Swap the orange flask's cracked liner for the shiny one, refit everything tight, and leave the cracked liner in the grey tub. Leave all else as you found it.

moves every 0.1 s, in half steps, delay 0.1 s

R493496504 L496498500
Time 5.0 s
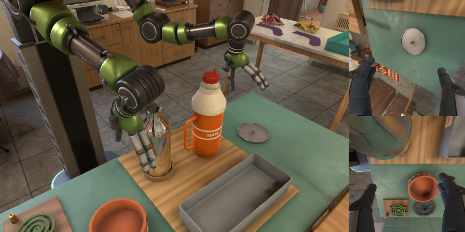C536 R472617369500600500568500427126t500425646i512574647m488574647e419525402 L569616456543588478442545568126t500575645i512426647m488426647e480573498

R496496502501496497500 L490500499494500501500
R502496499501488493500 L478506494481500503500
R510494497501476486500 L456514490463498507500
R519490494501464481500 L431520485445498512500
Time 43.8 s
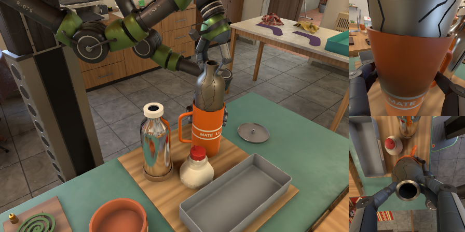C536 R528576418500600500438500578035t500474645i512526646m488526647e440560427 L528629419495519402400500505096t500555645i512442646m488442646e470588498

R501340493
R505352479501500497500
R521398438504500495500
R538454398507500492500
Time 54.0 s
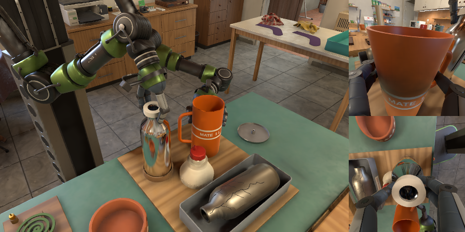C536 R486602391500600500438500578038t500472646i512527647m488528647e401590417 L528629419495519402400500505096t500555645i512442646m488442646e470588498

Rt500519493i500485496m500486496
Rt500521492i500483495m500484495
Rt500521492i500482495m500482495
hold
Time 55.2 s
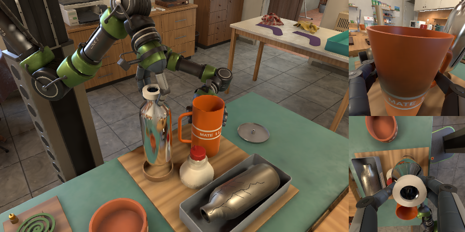C536 R487585391501600499438501578035t500475645i512527647m488527646e409587416 L528629419495519402400500505096t500555645i512442646m488442646e470588498

R544360515493500495500
R545360516493500495500
R548362517493500495500
R559374529
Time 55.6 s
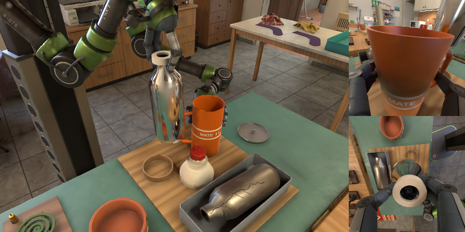C536 R495562393504600495438506578035t500475645i512527647m488527646e425576416 L528629419495519402400500505096t500555645i512442646m488442646e470588498

R573396542499500498500
R591434562505500502500
R601470577510500506500
R604496587512500509500
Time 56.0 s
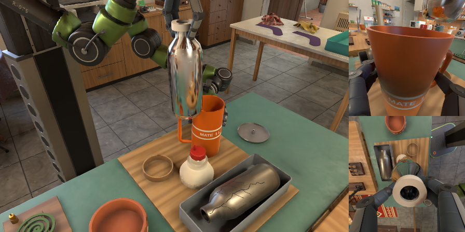C536 R509546401503600495438506578035t500475645i512527647m488527646e441560419 L528629419495519402400500505096t500555645i512442646m488442646e470588498

R600504584512500509500
R581506570510500506500
R557504551508500502500
R529504528
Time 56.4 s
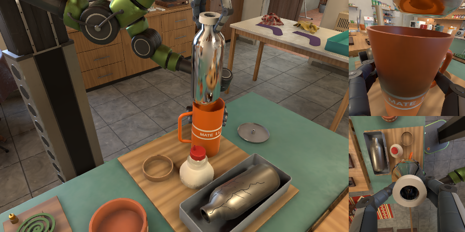C536 R527547416497600502438497578035t500475645i512527647m488527646e450545426 L528629419495519402400500505096t500555645i512442646m488442646e470588498

R511500512
hold
hold
hold
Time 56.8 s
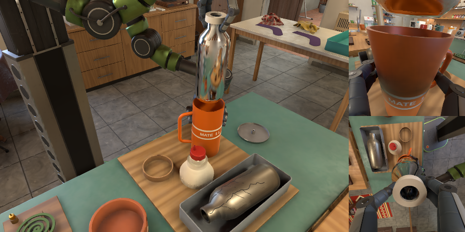C536 R529547418497600503438496578035t500475645i512527647m488527646e451544427 L528629419495519402400500505096t500555645i512442646m488442646e470588498

hold
hold
R493512499499500498500
R493528499498500496500
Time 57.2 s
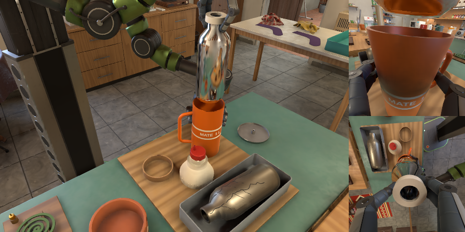C536 R529547418498600503438496578035t500475645i512527647m488527646e450544427 L528629419495519402400500505096t500555645i512442646m488442646e470588498

R493542499
R495548498t500519494i500481494
R495554498
R495564498
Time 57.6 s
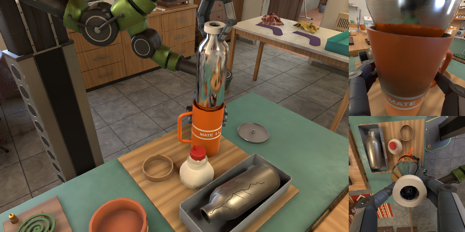C536 R528555418499600502438498578035t500475645i512527647m488527646e448549427 L528629419495519402400500505096t500555645i512442646m488442646e470588498

R496582500
R496602500
R496616500
R496618500
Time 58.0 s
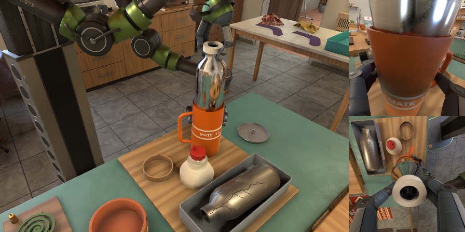C536 R528573418499600502438498578035t500474645i512526647m488527646e442558427 L528629419495519402400500505096t500555645i512442646m488442646e470588498

R496616500
R496612500
R496594500
R496572500
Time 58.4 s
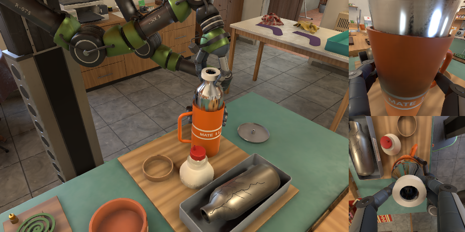C536 R528592418499600502438498578035t500474645i512526647m488527646e436566426 L528629419495519402400500505096t500555645i512442646m488442646e470588498

R496550500
R497536499 Lt500472499i500523500m500523500
hold
R497506499
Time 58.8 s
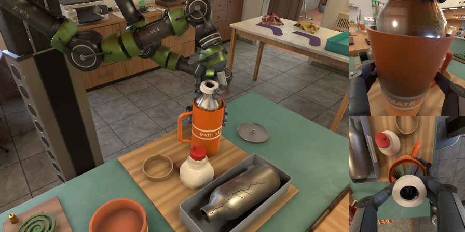C536 R528600418499600502438498578035t500474645i512526647m488527646e434568426 L528629419495519402400500505096t500555645i512442646m488442646e470588498

R495500498
hold
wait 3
R497502499t500510498i500491498m500491498
Rt500499500i500499500m500499500
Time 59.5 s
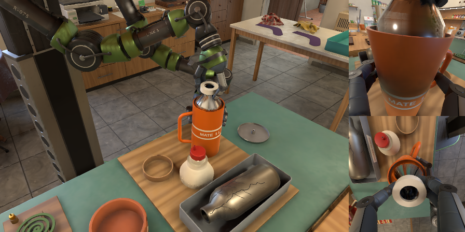C536 R528600418499600502438498578035t500474645i512527647m488527646e434568426 L528629419495519402400500505096t500555645i512442646m488442646e470588498

Rt500499500i500501500m500501500
Rt500498500i500503500m500503500
Rt500497500i500504500m500504500
Rt500492500i500508500m500508500
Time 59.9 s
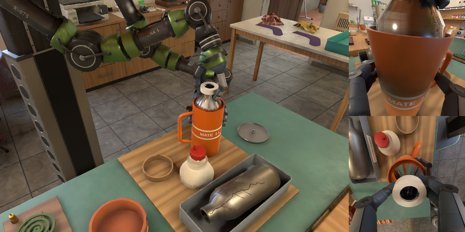C536 R528601418499600502438498578041t500472645i512529647m488530647e434568426 L528629419495519402400500505096t500555645i512442646m488442646e470588498

Rt500488500i500510500m500512500
Rm500508500
Rm500504500
hold
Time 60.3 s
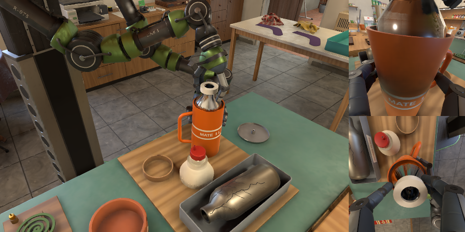C536 R528601418499600502438498578062t500460645i512539647m488540647e434568426 L528629419495519402400500505096t500555645i512442646m488442646e470588498

R496486500t500496500i500504500m500503500
R496466500
R494442494t500494500i500506500m500506500
R493420483498502501500
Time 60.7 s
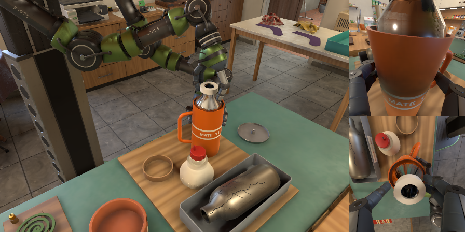C536 R528596417499600502438498578070t500456645i512543647m488543647e435567426 L528629419495519402400500505096t500555645i512442646m488442646e470588498

R484430454498504501500
R472460415500508500500
R460502385500510500500
R456530369499514498500
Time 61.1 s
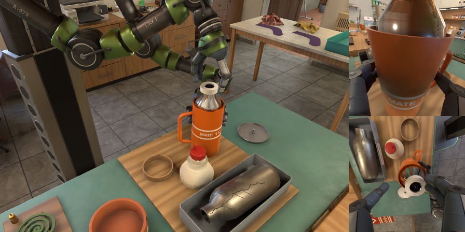C536 R525588409499600502440498580075t500453645i512546647m488546647e436566423 L528629419495519402400500505096t500555645i512442646m488442646e470588498

R458558377497514499500
R465586398497516499500
R473612430498516501500
R484628463497514499500
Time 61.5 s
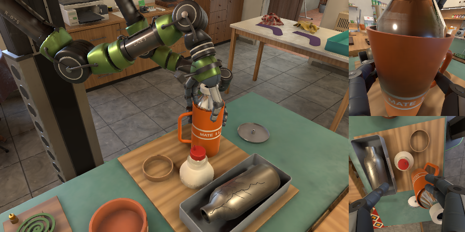C536 R519599389499600501447499585075t500453645i512546647m488546647e430571415 L528629419495519402400500505096t500555645i512442646m488442646e470588498

R491620484499512498500
R495598496499508498500
R497562499499506498500
R496532500
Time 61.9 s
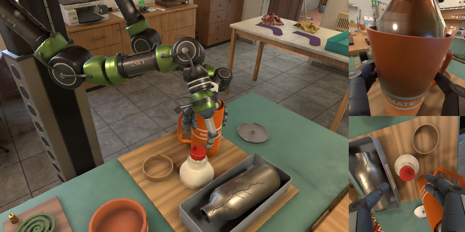C536 R518618385500600501453499588075t500453645i512546647m488546647e425575414 L528629419495519402400500505096t500555645i512442646m488442646e470588498

hold
hold
hold
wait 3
R497516499
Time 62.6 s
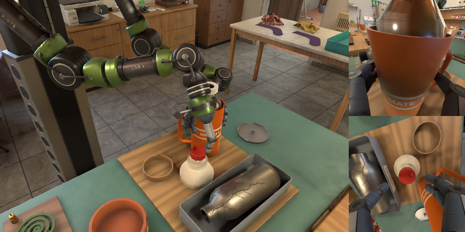C536 R518621385500600500454500589075t500453645i512546647m488546647e425576414 L528629419495519402400500505096t500555645i512442646m488442646e470588498

R496536497
R495556498
R495564498
R496568500
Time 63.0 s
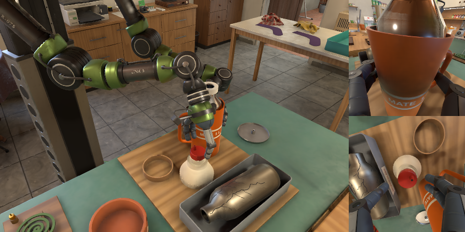C536 R518628385500600500454500589075t500453645i512546647m488546647e424576414 L528629419495519402400500505096t500555645i512442646m488442646e470588498

R496566500t500504500i500496500m500496500
R497560499t500507500
R497550499t500503500i500497500m500497500
R497532499t500508500i500494500m500494500
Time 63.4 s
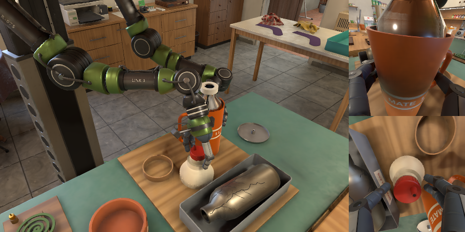C536 R518640385500600500454500589067t500458645i512542647m488543647e424576414 L528629419495519402400500505096t500555645i512442646m488442646e470588498

Rt500499500i500499500m500499500
hold
Rt500504500i500496500m500496500
Rt500505500i500495500m500495500
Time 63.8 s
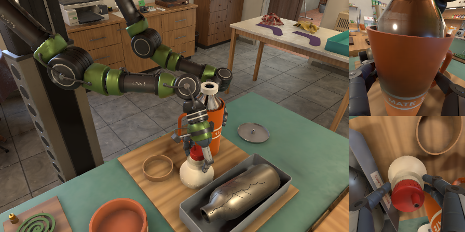C536 R518642385500600500454500589065t500458645i512541647m488541647e424576414 L528629419495519402400500505096t500555645i512442646m488442646e470588498

Rt500505500m500495500
Rt500501500i500499500m500499500
Rt500510499i500493499m500493499
Rt500520496i500486498m500485498
Rt500527493i500480496m500480496
Rt500525493i500480496m500479496
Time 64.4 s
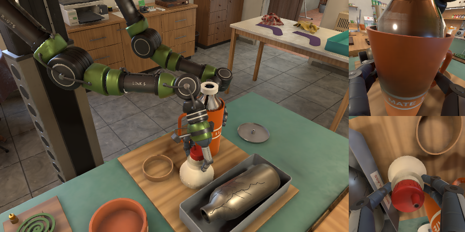C536 R518642385500600500454500589057t500463645i512537647m488538647e424576414 L528629419495519402400500505096t500555645i512442646m488442646e470588498

Rt500525493i500478495m500478495
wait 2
R497478499
R497454499
R497418499
